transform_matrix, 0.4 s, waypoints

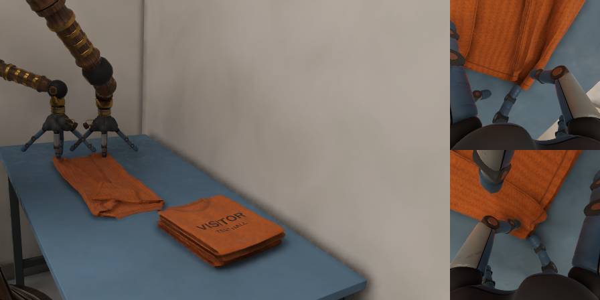R 680 -48 820, -4 -4 -100, 79 62 -5, 35, tips 0 -27 179, 146 0 158, 0 27 179, -146 0 158. L 491 45 846, -3 -2 -100, -79 -61 3, 35, tips 0 28 179, 146 0 157, 0 -27 179, -146 0 158. Base. Camera -888 -1378 1489, 87 39 -30, 43 -90 7
right matrix: -0.616 0.787 -0.041 0.680 0.788 0.615 -0.036 -0.048 -0.003 -0.055 -0.999 0.820; gripper: 0.035; thumb: 0.000 -0.027 0.179; index: 0.146 0.000 0.158; middle: 0.000 0.027 0.179; ring: -0.146 0.000 0.158
left matrix: 0.607 -0.794 -0.027 0.491 -0.795 -0.606 -0.019 0.045 -0.001 0.033 -0.999 0.846; gripper: 0.035; thumb: 0.000 0.028 0.179; index: 0.146 0.000 0.157; middle: 0.000 -0.027 0.179; ring: -0.146 0.000 0.158
base: 0.000 0.000 0.000

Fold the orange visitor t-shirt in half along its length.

right matrix: -0.615 0.788 -0.035 0.679 0.788 0.614 -0.032 -0.048 -0.003 -0.047 -0.999 0.817; gripper: 0.038; thumb: 0.000 -0.030 0.180; ring: -0.146 0.000 0.157
left matrix: 0.613 -0.789 -0.039 0.504 -0.790 -0.612 -0.031 0.058 0.000 0.050 -0.999 0.846; index: 0.146 0.000 0.158; middle: -0.001 -0.027 0.179
